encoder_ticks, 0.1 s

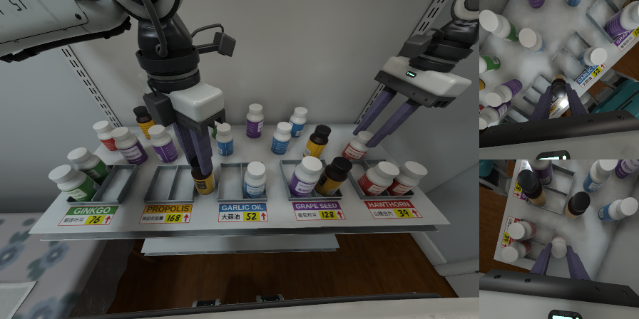R joints 114 63 -99 92 108 -100 -68, 453 -353 80, -2 12 -99, 99 14 0, 38. L joints 109 26 -83 107 -69 99 -139, 373 68 96, 0 0 -100, -67 -74 0, 34. Torso joints 343. Base. Head -3 48. Camera 149 -4 350, 67 -4 -74, -6 -100 0
3349,2770,920,3098,3279,914,1280,38,3286,2342,1098,3265,1259,3174,471,34,343,0,0,2048,2011,2594

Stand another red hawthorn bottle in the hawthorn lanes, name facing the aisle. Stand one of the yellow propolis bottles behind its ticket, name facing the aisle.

3361,2763,930,3085,3286,893,1281,28,3298,2338,1110,3251,1273,3189,467,24,343,0,0,2048,2010,2594
